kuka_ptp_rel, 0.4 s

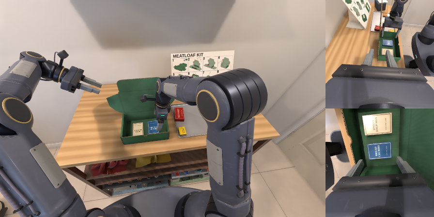R joints -45 38 -35 94 14 56 -82, 469 -41 82, 1 19 -98, 100 0 1, 99. L joints 2 35 -20 56 45 102 -104, 550 214 261, -1 -82 -57, -100 0 2, 35. Torso joints 470. Base. Head -8 47. Camera 52 -10 624, 67 -10 -73, -14 -99 0

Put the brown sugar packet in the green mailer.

R: PTP_REL {A1 3.71, A2 -9.32, A3 -5.41, A4 2.39, A5 -5.89, A6 5.23, A7 -7.12}
R: GRIP(95.7)
L: PTP_REL {A1 0.02, A2 0.06, A3 0.01, A4 -0.19, A5 0.03, A6 0.10, A7 0.11}
